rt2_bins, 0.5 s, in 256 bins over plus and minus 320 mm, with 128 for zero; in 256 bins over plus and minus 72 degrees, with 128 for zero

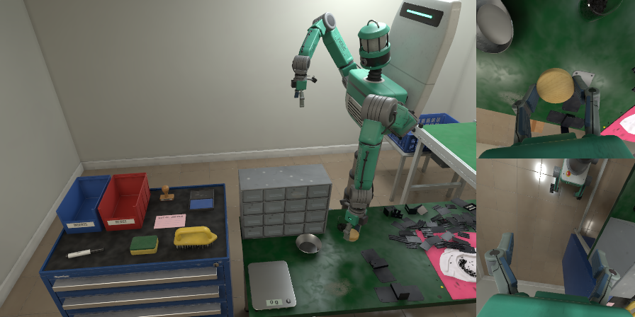R 385 -111 455, 0 0 -100, 0 100 0, 116. L 289 565 122, 0 0 -100, -85 -52 0, 57. Base. Camera 805 1526 1145, -4 -85 -53, -100 7 -4

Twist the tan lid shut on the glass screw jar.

0 128 128 128 128 128 128 0 115 84 131 128 128 158 150 128 128 128
